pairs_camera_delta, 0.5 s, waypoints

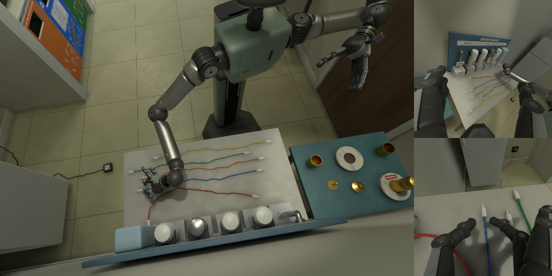R -318 260 1074, -74 32 58, -10 -92 38, 24, tips 0 -22 145, 23 100 132, 0 20 147, -23 102 130. L 463 -222 728, -54 84 7, -84 -53 -5, 126, tips 0 76 145, 23 -74 147, 0 -74 147, -23 -74 147. Base. Camera 1138, -5 -40 -92

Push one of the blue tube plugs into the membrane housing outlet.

R: position x=-20 y=+20 z=+50 rotation rx=+0.0 ry=-0.8 rz=-2.0 grip=-4 thumb thumb_x=+0 thumb_y=+1 thumb_z=+0 index index_x=+0 index_y=+1 index_z=-2 middle middle_x=+0 middle_y=-1 middle_z=+0 ring ring_x=+0 ring_y=+1 ring_z=-1 | L: position x=+0 y=+0 z=+0 rotation rx=-0.1 ry=+0.0 rz=+0.0 | base forward=+0 left=+0 turn_left=+0.0
